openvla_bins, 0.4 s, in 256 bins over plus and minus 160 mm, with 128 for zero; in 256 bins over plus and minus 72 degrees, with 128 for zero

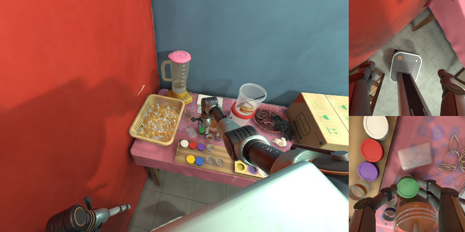R 175 86 964, 0 62 78, -18 -77 61, 40, tips 0 -28 145, 12 28 146, -12 30 146. L -249 404 615, 15 51 85, 83 -53 17, 126, tips 0 75 145, 12 -74 147, -12 -74 147. Base. Camera 863, 0 -62 -79

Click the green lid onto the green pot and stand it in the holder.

128 130 129 128 128 128 51 128 128 128 128 128 128 128 128 128 128 128 128 128 128 128 255 128 128 128 128 128 128 128 128 128 128 128 128
